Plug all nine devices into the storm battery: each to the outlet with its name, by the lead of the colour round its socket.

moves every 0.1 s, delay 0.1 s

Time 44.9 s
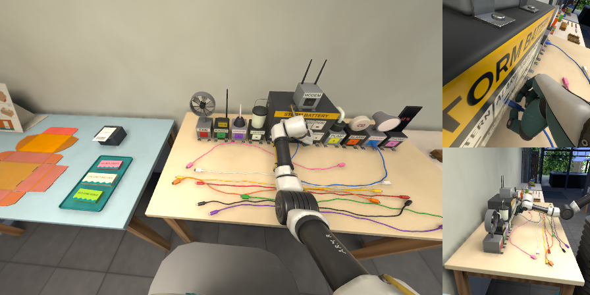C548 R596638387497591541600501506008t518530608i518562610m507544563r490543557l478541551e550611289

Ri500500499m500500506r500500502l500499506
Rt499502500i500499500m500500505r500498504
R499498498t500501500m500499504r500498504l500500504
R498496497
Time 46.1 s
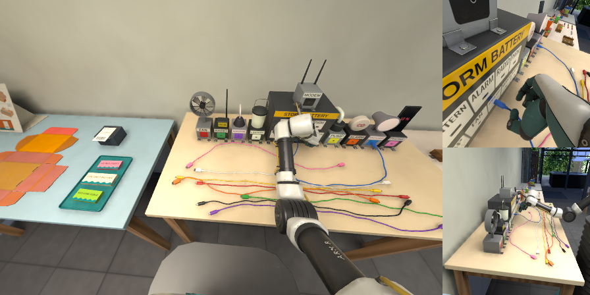C548 R595629378497591541600501506008t518530607i518564608m507543574r490540566l478539560e550616284

R499498500
hold
hold
hold
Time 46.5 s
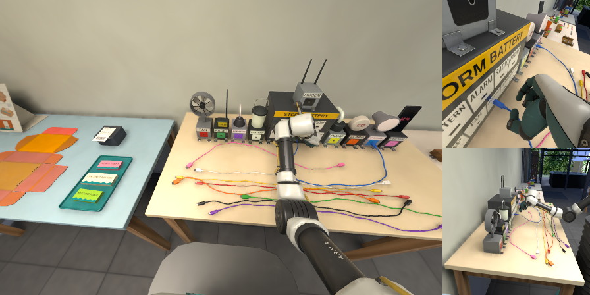C548 R595629378497591541600501506008t518530607i518564608m507543574r490540566l478539560e550615284

R499497499
hold
hold
R503492487498497500500
R508486475496494500500
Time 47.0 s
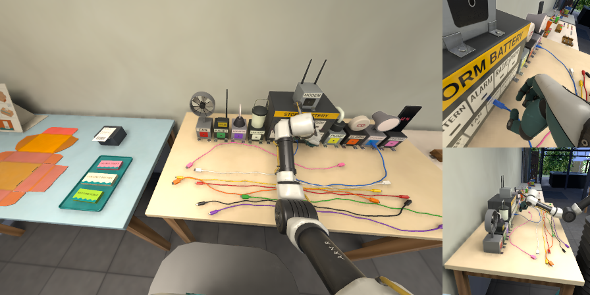C548 R595629378496591541600501507008t518530607i518564608m507543574r490540566l478539560e550615284

R519486472492489499500
R527493477489486498500
R532498484487484497500
R530500488487483496500
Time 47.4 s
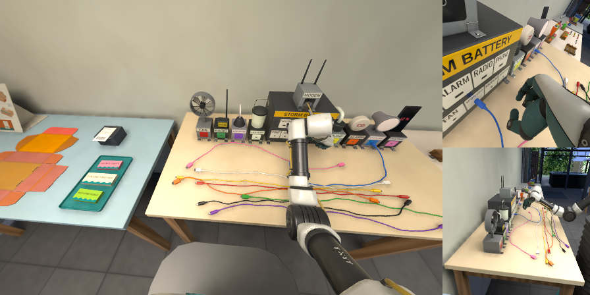C548 R603625368493595530598501521008t518530607i518564608m507543574r490540566l478539560e558617281

R527499491488483496500
R525499491488483495500
R523499491489484494500
R523500491489484493500
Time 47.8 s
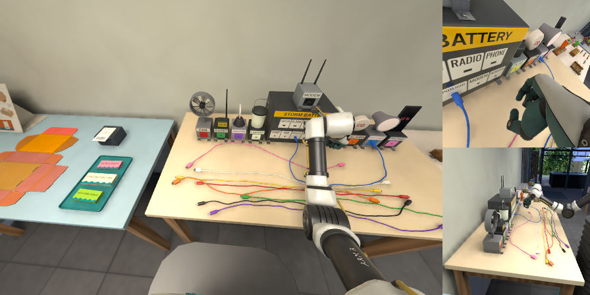C548 R613626364493599512591501542008t518530607i518564608m507543574r490540566l478539560e569615280

R522500492489483493500
R521500492489483492500
R520500492490484492500
R520500492491484491500
